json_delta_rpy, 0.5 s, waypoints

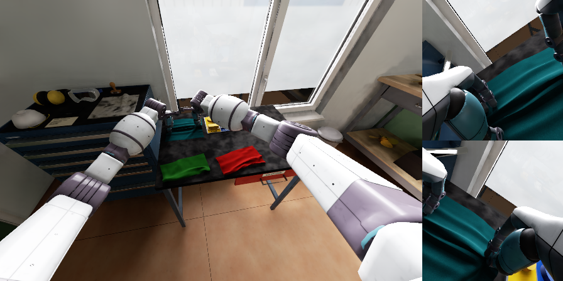R 957 -51 844, 0 0 -100, 100 0 0, 0, tips 21 54 152, 31 64 154, 6 57 153. L 961 131 822, -1 0 -100, -100 1 1, 42, tips 21 -27 153, 30 -89 155, 6 -89 155. Base. Head -10 45. Camera 204 -14 1426, 70 -12 -71, -17 -99 0

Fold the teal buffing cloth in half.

{"right": {"position": {"x": 0.0, "y": 0.0, "z": -0.2}, "thumb": {"thumb_x": 4.3, "thumb_y": 24.6, "thumb_z": -10.5}, "index": {"index_x": -2.1, "index_y": -17.2, "index_z": -7.8}, "middle": {"middle_x": 0.8, "middle_y": -5.5, "middle_z": -3.1}}, "left": {"position": {"x": 0.3, "y": -0.2, "z": -5.2}, "thumb": {"thumb_x": -0.1, "thumb_y": 0.0, "thumb_z": 0.4}, "index": {"index_x": 0.0, "index_y": 0.1, "index_z": 0.0}, "middle": {"middle_x": 0.0, "middle_y": -0.1, "middle_z": 0.0}}, "base": {"forward": 0.1, "left": -0.1, "turn_left": 0.0}, "head": {"pan": 0.1, "tilt": -0.1}}
